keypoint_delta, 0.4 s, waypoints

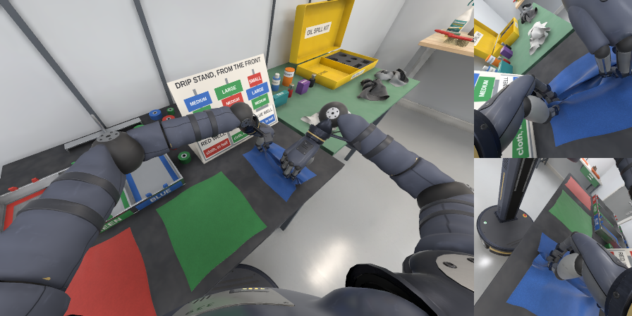R 199 475 321, -1 100 -1, -80 -1 -60, 0, tips 14 44 122, 20 55 126, 5 58 124, -13 52 122, -28 54 110. L 103 477 449, 0 100 0, -80 0 -60, 4, tips 15 -39 122, 22 -54 125, 4 -62 124, -12 -54 122, -28 -87 110. Base. Head -8 50. Camera 508, 0 77 64, 100 0 0

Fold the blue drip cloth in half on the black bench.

R499483499503500501503501501t503513495i500485495m500500500r500499500l500500500 L501484500503500504496501498t502487495i498512495m500504500r500501500l500497499 B500500500
